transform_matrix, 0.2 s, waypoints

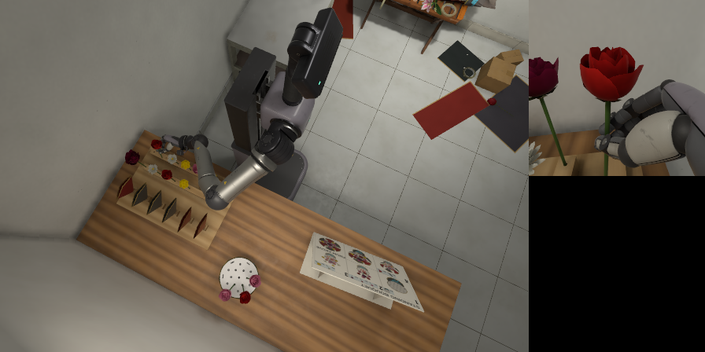R -411 -311 141, -42 -74 -53, -90 42 14, 0, tips 13 33 104, 17 45 105, 4 44 105, -11 40 102. Base. Camera 176 -488 1427, -10 21 -97, 90 44 1
matrix: -0.118 -0.899 -0.423 -0.411 -0.533 0.416 -0.736 -0.311 0.838 0.139 -0.528 0.141; gripper: 0.000; thumb: 0.013 0.033 0.104; index: 0.017 0.045 0.105; middle: 0.004 0.044 0.105; ring: -0.011 0.040 0.102
base: 0.000 0.000 0.000

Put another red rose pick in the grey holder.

matrix: -0.105 -0.918 -0.383 -0.407 -0.536 0.377 -0.755 -0.319 0.838 0.126 -0.531 0.178; thumb: 0.013 0.038 0.103; index: 0.017 0.042 0.104; middle: 0.003 0.041 0.104
